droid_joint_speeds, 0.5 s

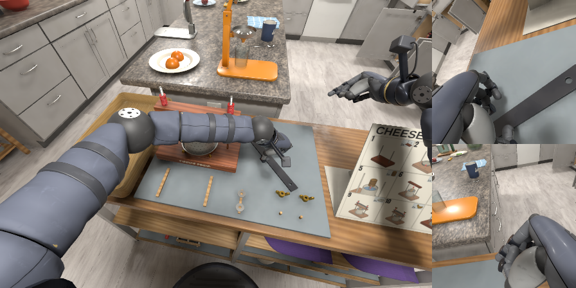R joints 30 49 -5 110 52 -74 68, 598 -321 269, 36 59 -72, 85 -52 0, 0, tips 21 44 80, 17 47 124, 6 43 75, -10 40 66, -22 39 60. L joints 77 -3 -100 73 59 -44 25, 525 -191 45, 8 4 -100, -48 88 0, 27, tips 16 -18 106, 16 -76 108, 6 -43 74, -10 -40 66, -21 -39 59. Torso joints 691. Base. Head 2 51. Camera 127 3 598, 63 2 -77, 4 -100 0

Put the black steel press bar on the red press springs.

[0.00, 0.00, 0.00, 0.00, 0.00, 0.00, 0.00, 1.00, 0.000, 0.000, 0.000, 0.000, 0.000, 0.000, 0.000, 0.000, 0.000, 0.000, 0.000, 0.000, 0.000, 0.000, 0.000, -0.27, -0.01, 0.18, -0.10, -0.21, -0.05, -0.15, 0.77, 0.000, -0.004, 0.001, 0.000, 0.005, -0.001, 0.000, 0.000, -0.002, 0.000, 0.000, -0.002, 0.000, 0.000, -0.002, 0.001, 0.000, 0.000, 0.000, 0.00, 0.00]
